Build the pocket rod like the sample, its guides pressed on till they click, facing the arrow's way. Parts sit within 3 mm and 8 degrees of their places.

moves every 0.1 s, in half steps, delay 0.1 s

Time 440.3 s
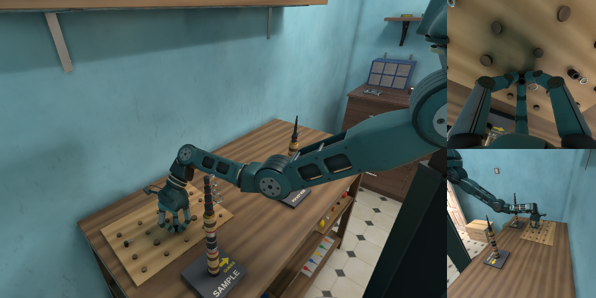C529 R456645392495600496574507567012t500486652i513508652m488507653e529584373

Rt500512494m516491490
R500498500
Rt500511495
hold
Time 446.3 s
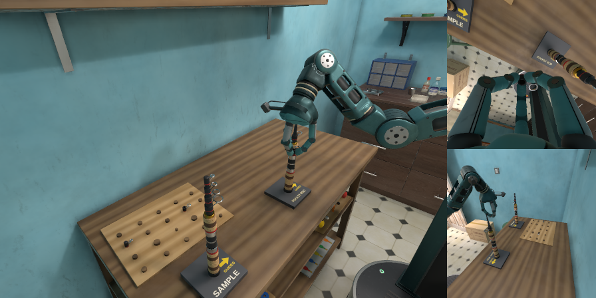C529 R549584406496600497572504569010t500487652i513507652m489506652e613568403

Rm516492490 B471499516
R498502502m516493491 B479499511
Rm516493491 B488499507
Rm516493491
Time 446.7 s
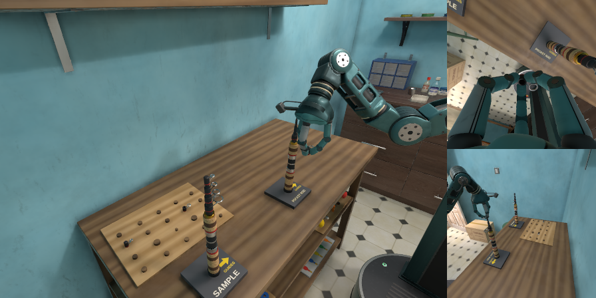C529 R559585407497600497568504573010t500487652i513507652m489506652e623568407

Rm516493491
Rm516493491
Rm516493491
Rm516493491
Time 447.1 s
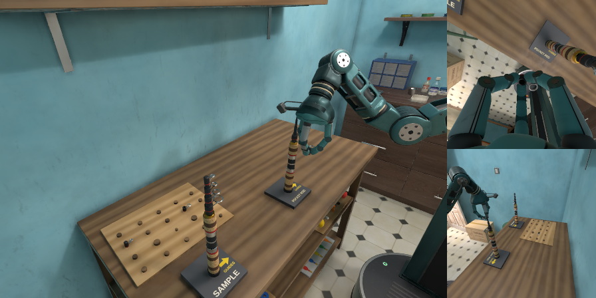C529 R559585407497600497568504573010t500487652i513507652m489506652e623568407

Rm516493491
R500500500500502500500m516493491
Rm516493491
R500500498m516493491
